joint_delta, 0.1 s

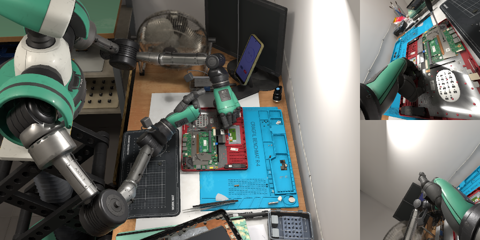R joints 49 39 -85 112 93 48 44, 446 70 223, 19 91 36, 96 -25 13, 0, tips 54 100 77, 23 46 56, 5 45 53, -13 42 46, -29 40 43. L joints 41 23 -29 79 65 -76 -55, 547 111 8, 1 -1 -100, -26 97 -1, 1, tips 18 -35 107, 18 -59 108, 6 -43 74, -10 -40 66, -22 -39 60. Torso joints 225. Base. Camera 439 -1183 1246, -2 73 -68, 100 -3 -6

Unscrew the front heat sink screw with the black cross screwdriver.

R502501503503505496496500t501500500i500502499m500503499r500502499l500502499 L500498496492496501498501t500500499i499498503m500500500r500500500l500500500 B500500500
